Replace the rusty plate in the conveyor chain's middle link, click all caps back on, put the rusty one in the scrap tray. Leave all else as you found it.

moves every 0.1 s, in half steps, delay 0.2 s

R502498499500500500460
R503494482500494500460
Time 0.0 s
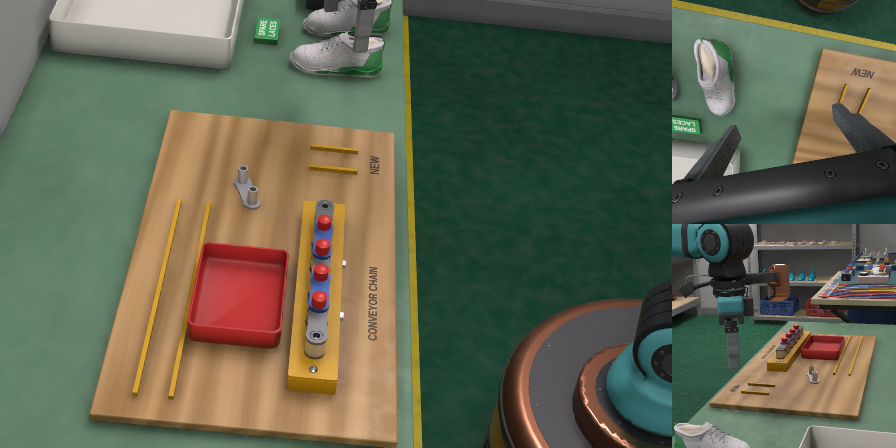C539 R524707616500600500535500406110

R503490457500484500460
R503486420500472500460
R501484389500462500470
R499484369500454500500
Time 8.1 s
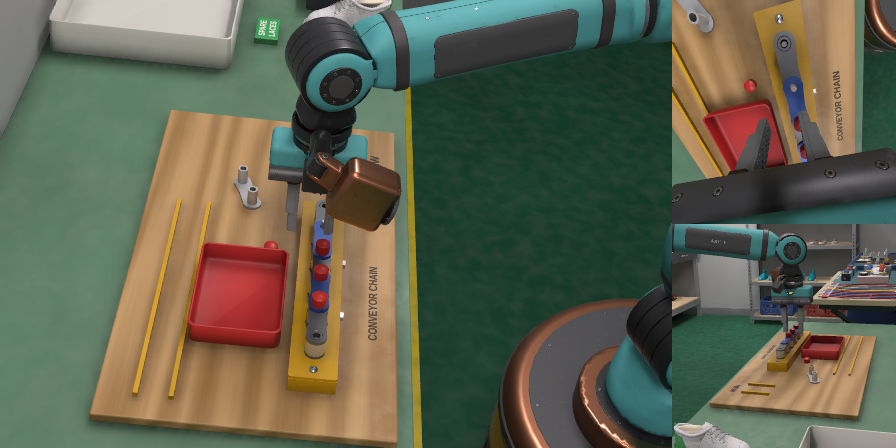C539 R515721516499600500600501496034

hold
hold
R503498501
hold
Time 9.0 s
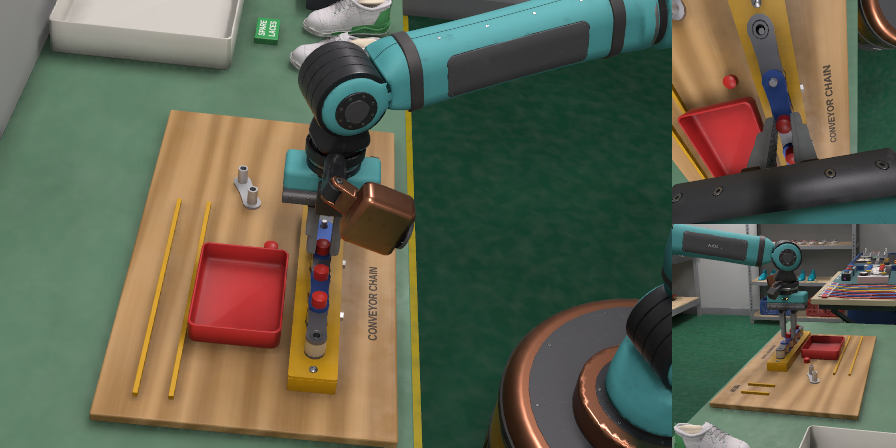C539 R518725513500600500600500496017

R503474501
R503456501
R500446504
R493458511
R475478533
R457490554
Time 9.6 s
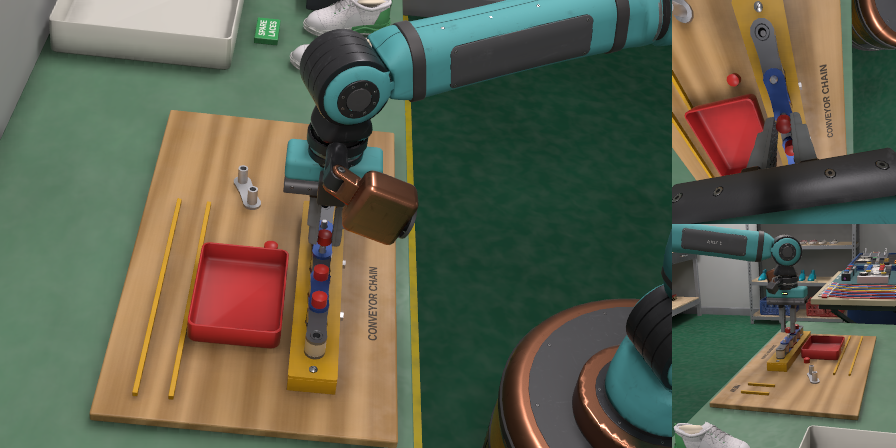C539 R518720513500600500600500496017

R445504573
R440524581
R444548576
R452568565
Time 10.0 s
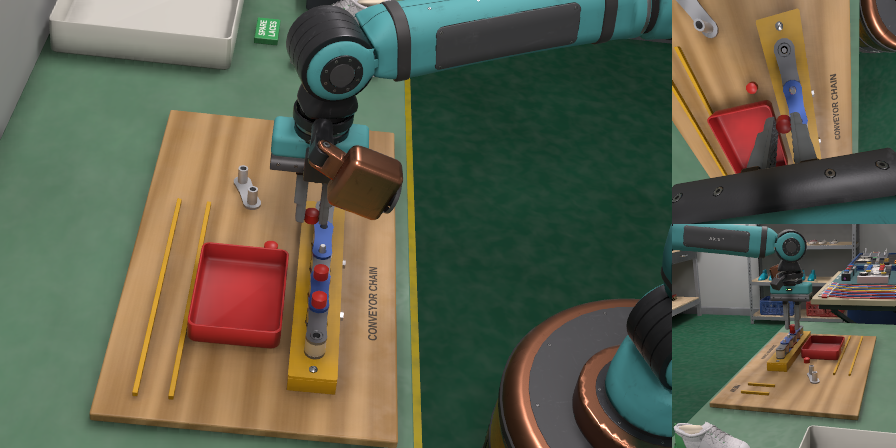C539 R512718521500600500600500496017

R465586548
R478596534
R489582518
R498556508
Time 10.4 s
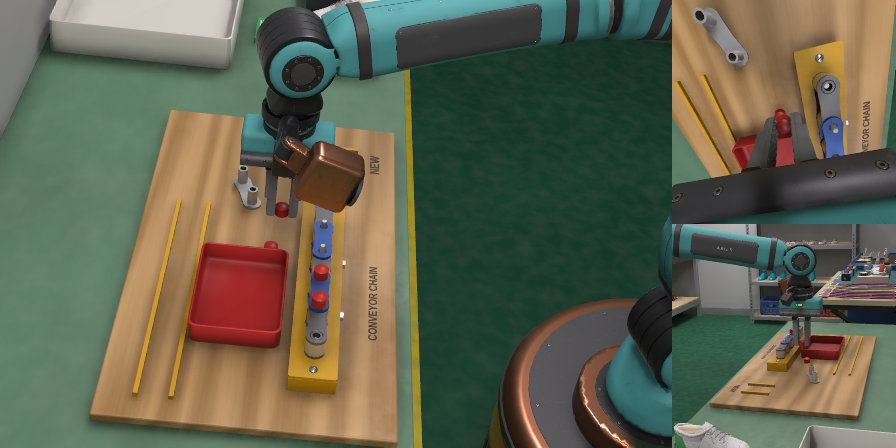C539 R504730532500600500600500496017

R501526502
hold
hold
hold
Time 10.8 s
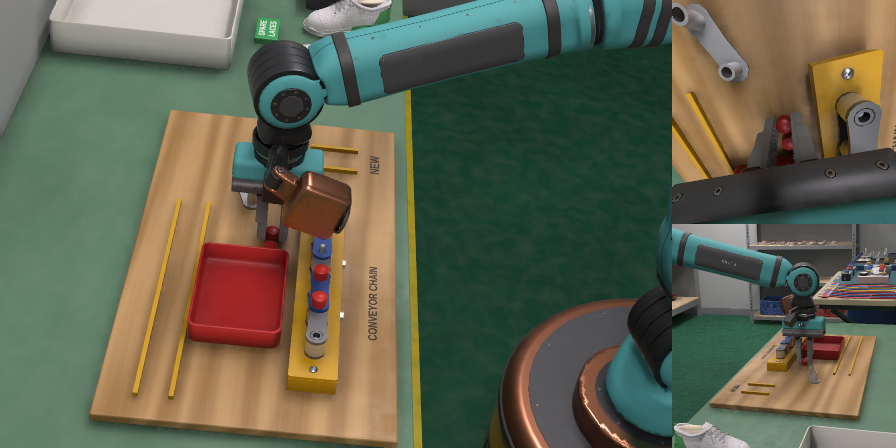C539 R503739533500600500600500496017

R502498499500500500517
hold
hold
hold
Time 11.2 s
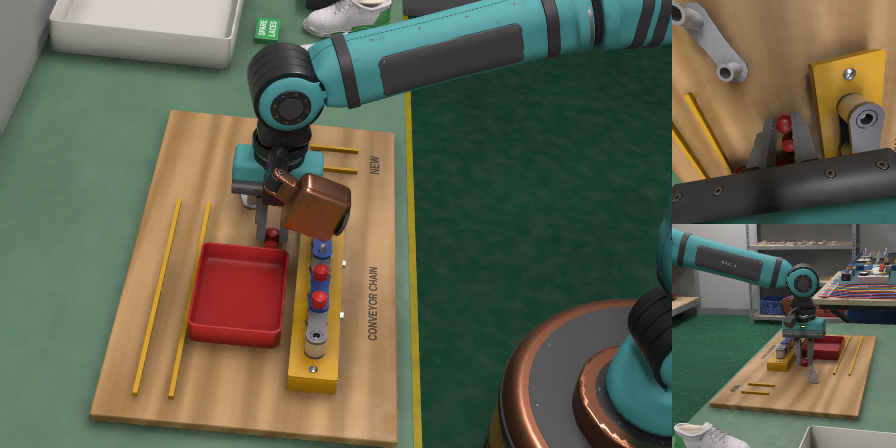C539 R503739533500600500600500496034

R503494501
R503486501
R504462495
R509426483
R519402464
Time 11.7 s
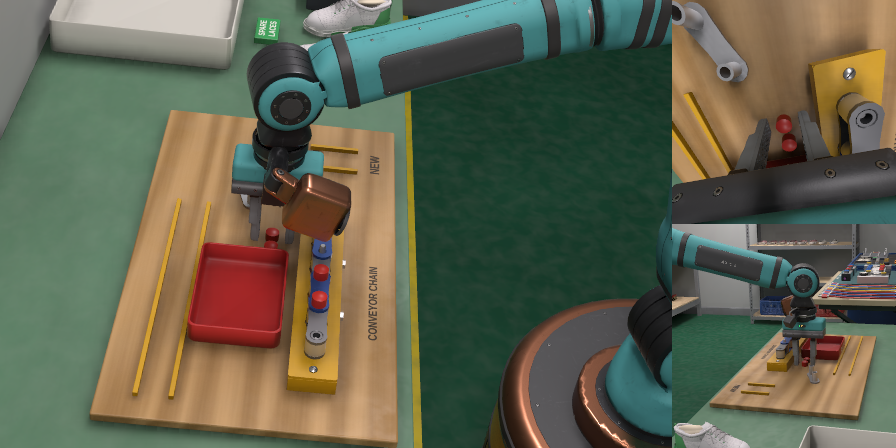C539 R503739533500600500600500496034

R531394441
R541410419
R551432399
R555462390
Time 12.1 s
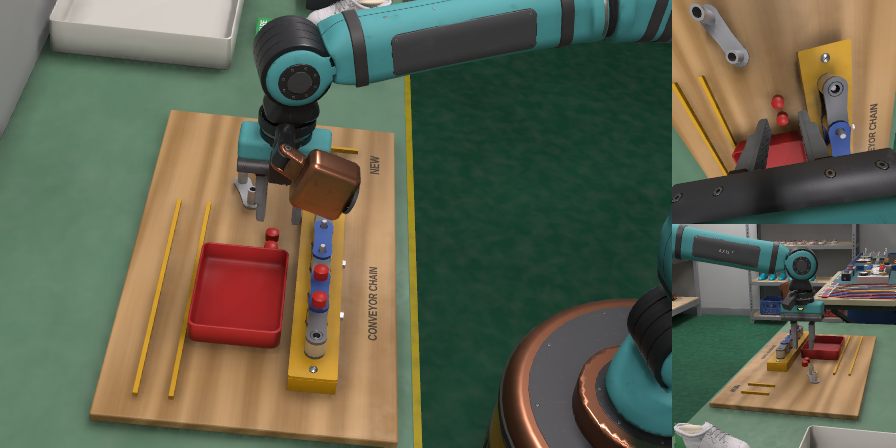C539 R505726529500600500600500496034

R557490386
R551518399
R539542420
R526546448
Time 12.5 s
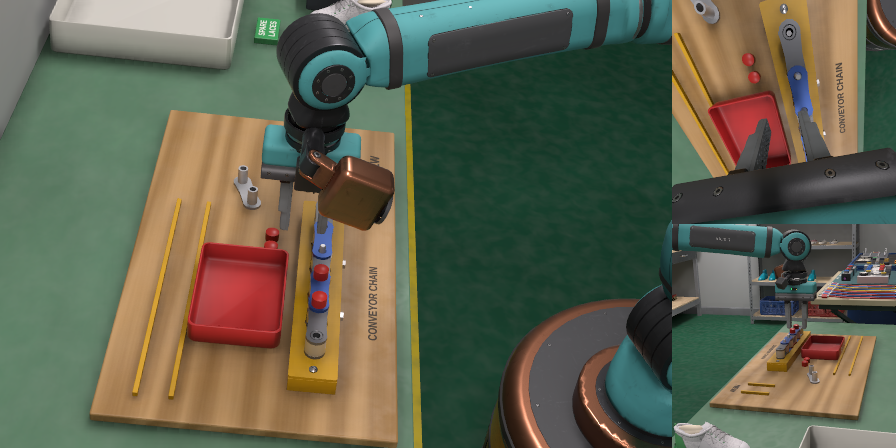C539 R513718512500600501600500496034

R515532473
hold
hold
hold
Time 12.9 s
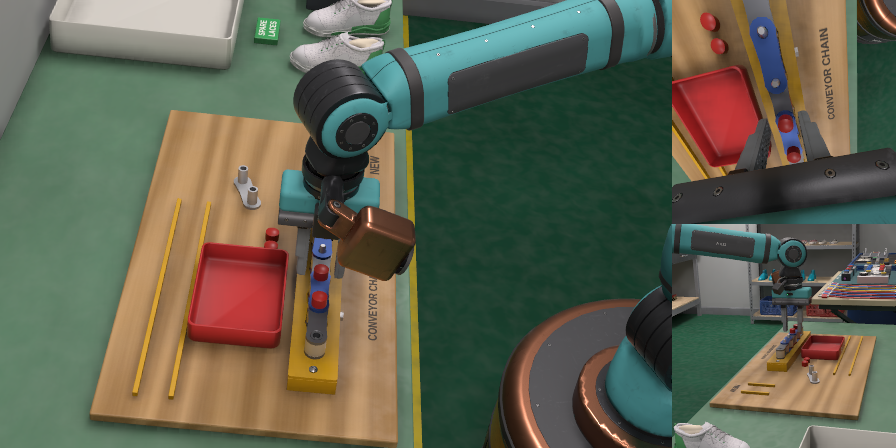C539 R518725501500600501600500496034

hold
R501498502500500500466
hold
hold
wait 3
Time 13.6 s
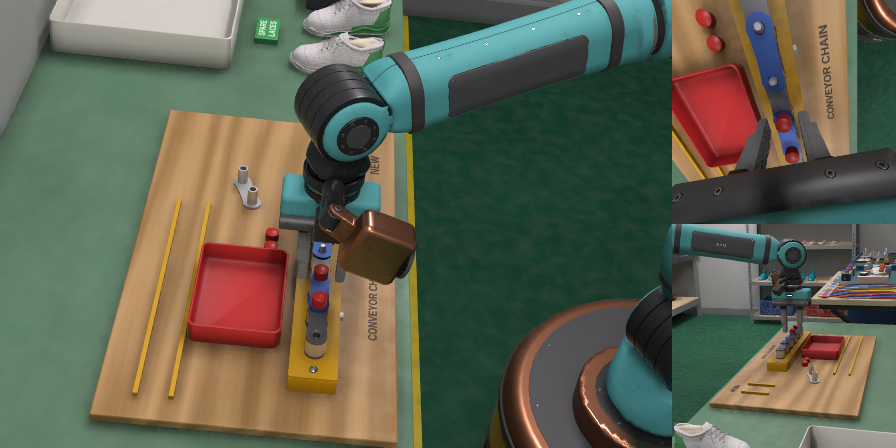C539 R518725501500600500600500496034

hold
R503498501
R503486501
R503464501
R505450501
R512448500498500501500
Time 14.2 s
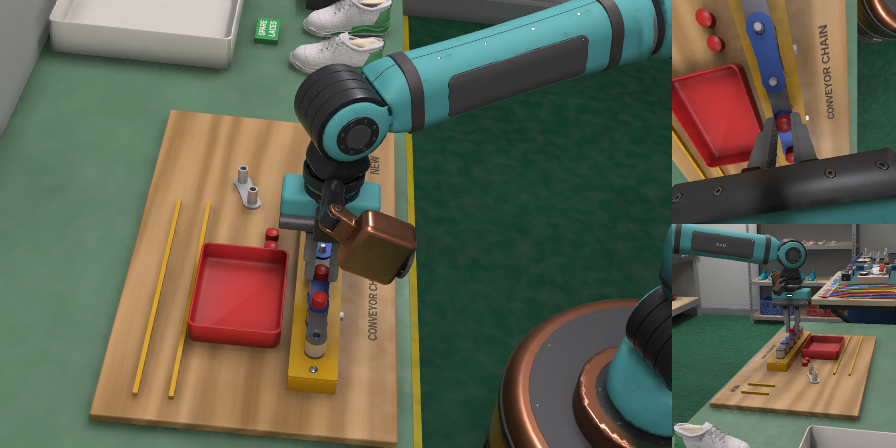C539 R518725501500600501600500496017

R529470495
R553492488
R571516482
R580546482
